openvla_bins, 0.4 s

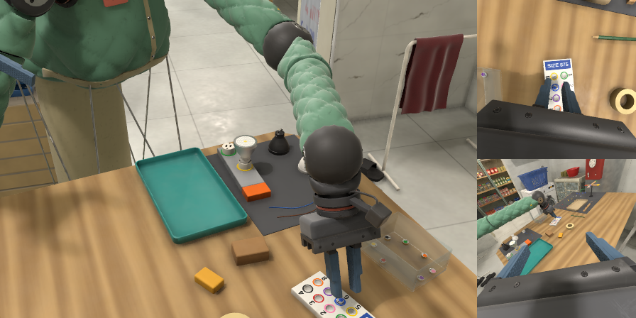R -364 -100 793, 88 46 -8, -35 53 -77, 110. L 165 196 799, 13 97 19, -94 18 -28, 22. Camera 665, 1 -82 -57

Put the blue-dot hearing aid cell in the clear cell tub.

128 128 128 128 128 128 255 127 131 128 129 128 128 51
